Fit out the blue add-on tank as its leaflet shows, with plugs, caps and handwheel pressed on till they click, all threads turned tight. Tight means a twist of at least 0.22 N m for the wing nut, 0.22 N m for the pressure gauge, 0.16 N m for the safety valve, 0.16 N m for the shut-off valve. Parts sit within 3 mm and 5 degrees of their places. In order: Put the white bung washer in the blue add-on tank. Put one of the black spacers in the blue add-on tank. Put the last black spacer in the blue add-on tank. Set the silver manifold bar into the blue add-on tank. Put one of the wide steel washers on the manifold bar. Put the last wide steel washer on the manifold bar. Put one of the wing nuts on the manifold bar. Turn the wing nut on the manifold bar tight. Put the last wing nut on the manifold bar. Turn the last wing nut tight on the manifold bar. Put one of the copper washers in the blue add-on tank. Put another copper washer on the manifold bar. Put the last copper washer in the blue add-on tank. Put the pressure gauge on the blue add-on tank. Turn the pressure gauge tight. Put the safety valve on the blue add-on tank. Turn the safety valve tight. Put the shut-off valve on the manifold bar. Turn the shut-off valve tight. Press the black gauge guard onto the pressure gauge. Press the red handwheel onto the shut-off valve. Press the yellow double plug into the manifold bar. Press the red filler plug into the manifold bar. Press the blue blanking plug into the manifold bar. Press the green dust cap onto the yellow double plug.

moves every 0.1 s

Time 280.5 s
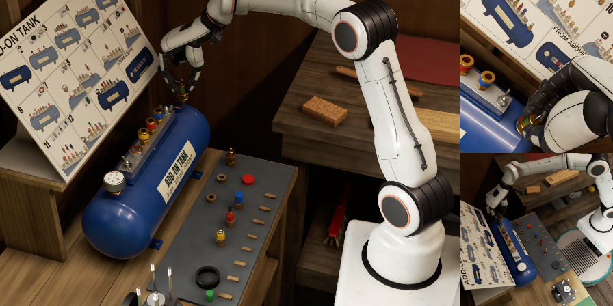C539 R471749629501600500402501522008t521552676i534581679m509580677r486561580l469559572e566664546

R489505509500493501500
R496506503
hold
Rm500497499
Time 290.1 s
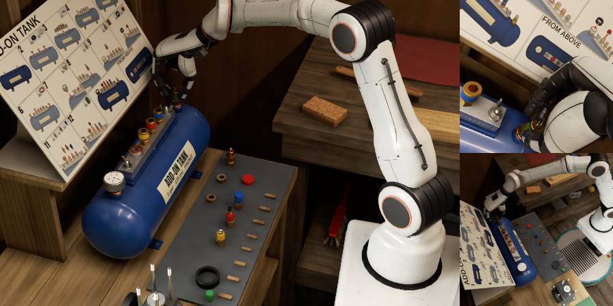C539 R465756629493600502410493543020t521545677i533586678m509587678r486557594l470556584e566663543

R503503479
R515501490
R517499502
R512500509m499496499
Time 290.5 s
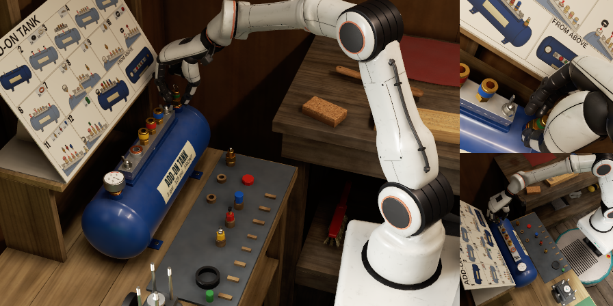C539 R468757625493600502410492542024t521545677i533587678m511595680r486557594l470556584e568660539

R510501514m498491497
R511501516m498488496
R512500516m498485495
R511500514m499486495
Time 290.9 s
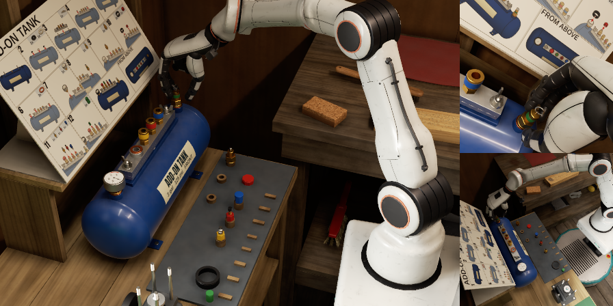C539 R471757631493600501409493542024t521546677i536595680m509586677r486557594l470556584e568661542

R511501516i498493498m499490496
R509501516i497488497m500500501
R499499513i497485497m501505502
R487497509i498489498m501506502
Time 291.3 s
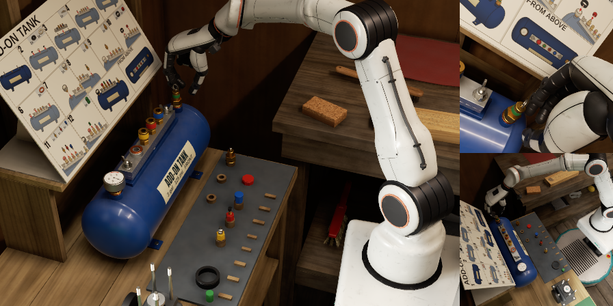C539 R472756638493600502410493543017t521546677i533584677m509584677r486557594l470556584e568664546

R483496493i500499500
R486497477i501503501
R492496480i501505501
hold
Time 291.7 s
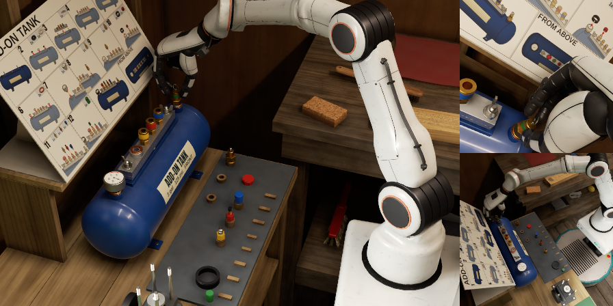C539 R466756632494600502410493543021t520545677i534586678m509587677r486557594l470556584e566663544

hold
R500499499
R500500498500500499500i500497500m500498500
R501503498499500496500t501506499i500499500m500499500
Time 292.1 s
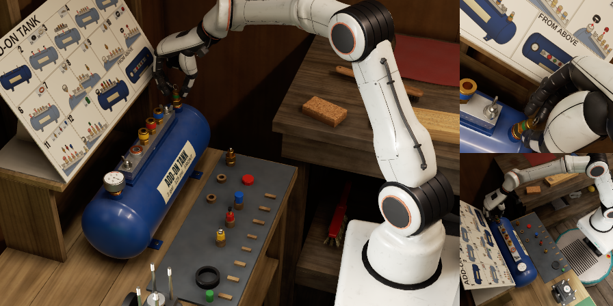C539 R466756632495600502410495543020t521545677i534586678m509586677r486557594l470556584e565663544

R502505498498500494500t502514496i499495498m500495498r500501497l500500497
R502503498498500496500t503523493i498491497m499492496r500500496l501500496
Rt504532488i498487495m499487494r500500496
Rt504530488i498488495r500500496l501501496
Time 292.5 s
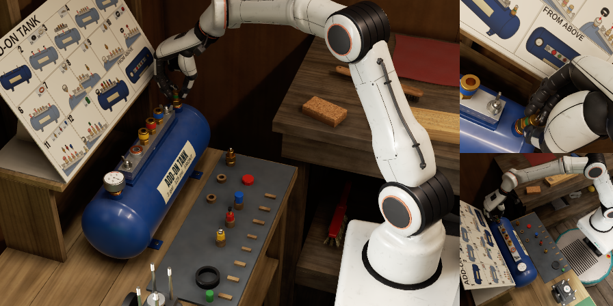C539 R468757632500600499410500543007t521552675i533583677m508578674r486557589l470556581e564665545

R499499500501500500500t504530488i498486495r500500496
Rm500494498r500501496l501501497
R499499499501502500500r500501496l500501497
R499499499500510500500i497486495r500501496l500501497
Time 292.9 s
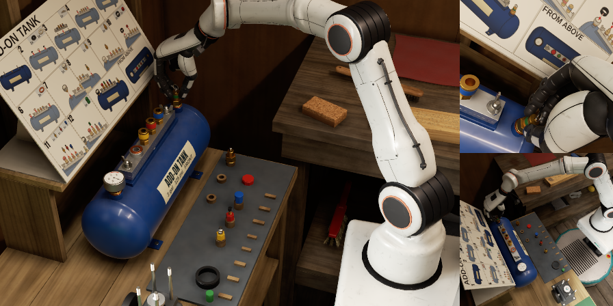C539 R468757632500600500411501546006t521552675i534582677m509577674r486558584l470557576e564664545

R499500499500519500500r499501496l500501497
R499500499501522500500
R499500499501522500500r499501497l500501498
R499500499501523500500
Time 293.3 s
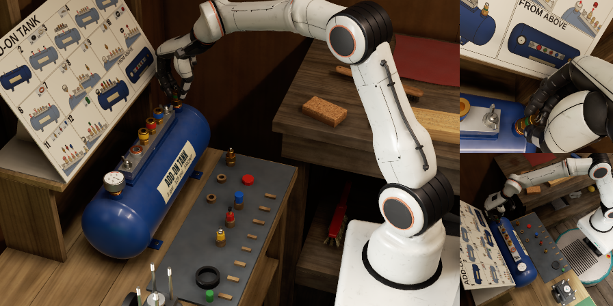C539 R468757631500600499431501572006t520552675i533582677m508577674r486559581l469559573e564662541

R499500500501523500500t506529488r500502498l500501499
R499500500501522499500
R499500500501523499500
R499500500501526499500
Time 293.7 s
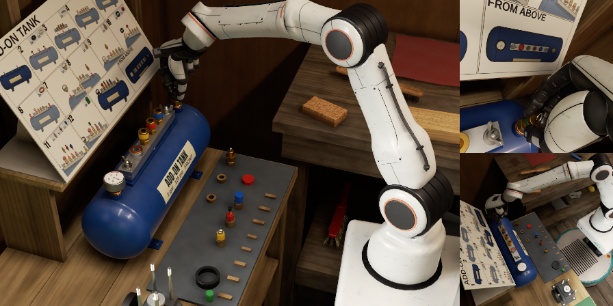C539 R468758631499600498461501592006t520552675i533582677m508577674r486560580l469559573e561662538

R499500500502527499500
R499500500502526499500
R499500501501517499500
hold
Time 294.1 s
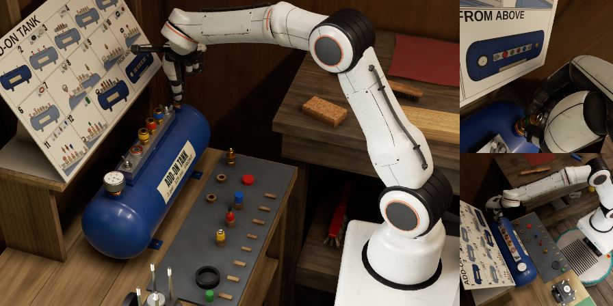C539 R467758631500600499491501600006t519552675i533582677m508577674r486560580l469559573e556665537

hold
R500500501501510500500
R500500501501521500500t507530488r499501499
R499500501500524500500
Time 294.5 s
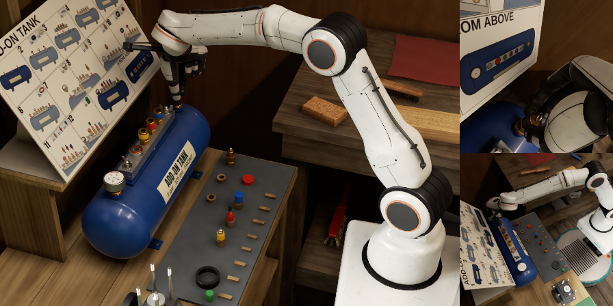C539 R467758631499600500511500599006t520552675i533582677m508577674r486561579l469559573e552667538

R500500501500524500500
R500500501501524499500
R500500501500524499500
R500500501500525499500
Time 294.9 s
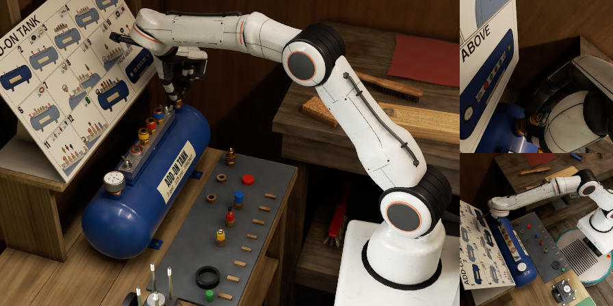C539 R467758631499600499546501589006t520552675i533582677m508577674r485561579l469559572e544675541

R500500502500522499500
R501500502500514500500
Rt508530488
R501500502
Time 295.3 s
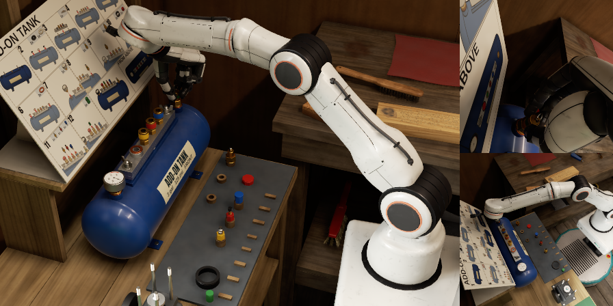C539 R467758631499600500561501579006t520552675i533582677m508577674r485561579l469559572e538682544

hold
Rt507523492i498489496m500495498
Rt502508498i499496499m500498499
Rt500499500i500501500m500501500
Rt500499500i500502500m500502500
Rt500499499i500502500m500503500
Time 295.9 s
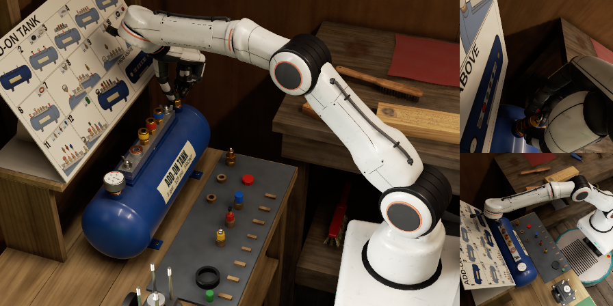C539 R467758631499600500561501579010t519549676i533583677m508579674r485561579l469559572e538683545

Rt501499499i500503500m500503500
R501500499i500501500
Rt502501500
Ri500499500
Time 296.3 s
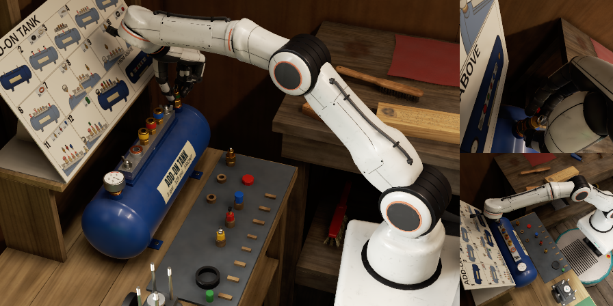C539 R467758631500600500561501580015t519547675i533585677m508581674r485561579l469559572e538683545

R501499499500497500500t502502500
R501499499500492500500t503497501i500501501m501505503r501496515l501496512
R502499499500482500500t503502500i500502501r501496514
R502499499501473500500t502510498i500498499m500500501r501499508l501498506
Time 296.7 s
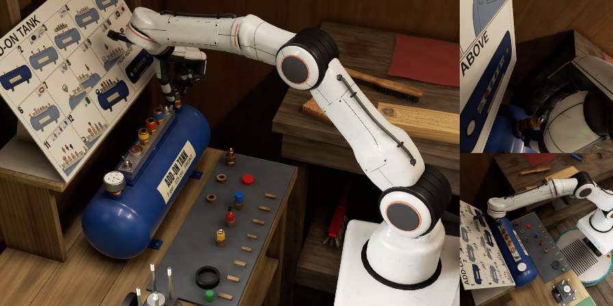C539 R467758632500600499544501590018t522546676i533586678m509586677r486557592l470555583e541678543

R501498499501466500500t502518495i499493498m499493498r500501496l501501497
R501498499500462501500r500500496l501501496
R503497500500462501500t500513496r499500496l501501496
R503497500500463502500t499509498i500499500m500499500r499501496l501501497
